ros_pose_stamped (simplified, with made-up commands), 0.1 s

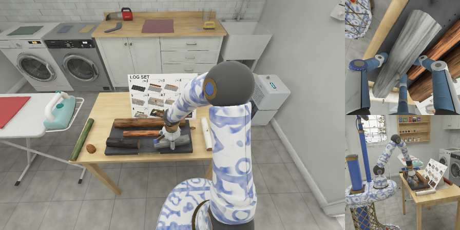R 454 140 72, 19 2 -98, 97 12 20, 52, tips 0 -43 147, 24 16 145, -24 16 145. Base. Head -2 49. Camera 18 148 770, 66 -3 -75, -4 -100 0
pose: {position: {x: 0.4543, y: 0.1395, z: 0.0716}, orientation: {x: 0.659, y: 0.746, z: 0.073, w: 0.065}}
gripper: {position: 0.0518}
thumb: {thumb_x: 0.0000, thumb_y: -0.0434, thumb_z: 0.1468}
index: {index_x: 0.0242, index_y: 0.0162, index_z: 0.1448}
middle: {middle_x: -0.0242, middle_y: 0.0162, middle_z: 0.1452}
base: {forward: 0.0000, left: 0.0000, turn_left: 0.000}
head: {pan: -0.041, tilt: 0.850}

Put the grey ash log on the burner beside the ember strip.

pose: {position: {x: 0.4538, y: 0.1397, z: 0.0713}, orientation: {x: 0.659, y: 0.746, z: 0.073, w: 0.065}}
gripper: {position: 0.0369}
thumb: {thumb_x: 0.0000, thumb_y: -0.0369, thumb_z: 0.1458}
index: {index_x: 0.0232, index_y: 0.0142, index_z: 0.1443}
middle: {middle_x: -0.0232, middle_y: 0.0142, middle_z: 0.1446}
base: {forward: 0.0000, left: -0.0002, turn_left: 0.000}
head: {pan: -0.044, tilt: 0.850}
